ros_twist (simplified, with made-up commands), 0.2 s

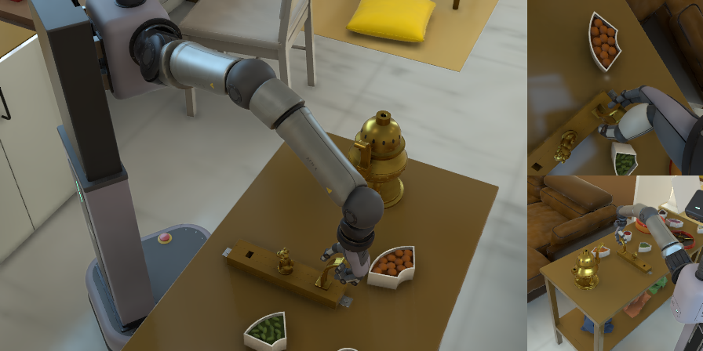R 199 -636 96, -38 55 -74, 43 -61 -67, 31, tips 13 17 105, 20 61 105, 5 61 105, -8 34 56. Base. Camera -262 -1276 1071, 32 65 -69, 89 -45 -1

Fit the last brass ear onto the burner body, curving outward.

twist: {linear: {x: 0.001, y: 0.004, z: 0.000}, angular: {x: 0.00, y: 0.00, z: 0.00}}
gripper: {position: 0.031}
thumb: {thumb_x: 0.000, thumb_y: 0.000, thumb_z: 0.000}
index: {index_x: 0.000, index_y: 0.000, index_z: 0.000}
middle: {middle_x: 0.000, middle_y: 0.000, middle_z: 0.000}
ring: {ring_x: 0.000, ring_y: 0.000, ring_z: 0.000}
cmd_vel: {linear: {x: 0.000, y: 0.000}, angular: {z: 0.00}}
